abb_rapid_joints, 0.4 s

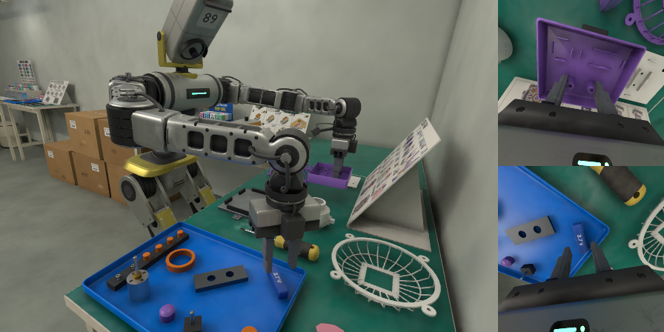R joints 83 38 -86 54 86 -86 -120, 577 -335 63, 0 0 -100, 70 72 0, 36. L joints 83 18 -80 57 -100 93 -138, 575 128 90, 0 0 -100, -5 100 0, 49. Torso joints 326. Base. Camera 710 -695 375, -47 82 -33, 86 50 3
T_ROB_R: MoveAbsJ [83.2,38.5,-86.4,53.8,86.2,-86.2,-120.5], vmax, fine, tool0;
T_ROB_R: g_MoveTo 36.4;
T_ROB_L: MoveAbsJ [83.0,17.6,-80.0,57.2,-99.9,92.6,-138.1], vmax, fine, tool0;
T_ROB_L: g_MoveTo 49.2;
Set_torso [325.6];
Set_base [0.0,0.0,0.0];

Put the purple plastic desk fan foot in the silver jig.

T_ROB_R: MoveAbsJ [83.2,38.5,-86.4,53.8,86.2,-86.2,-120.4], vmax, fine, tool0;
T_ROB_L: MoveAbsJ [86.6,18.2,-77.9,74.0,-95.9,99.9,-123.2], vmax, fine, tool0;
T_ROB_L: g_MoveTo 39.2;
Set_base [-0.1,0.0,0.0];
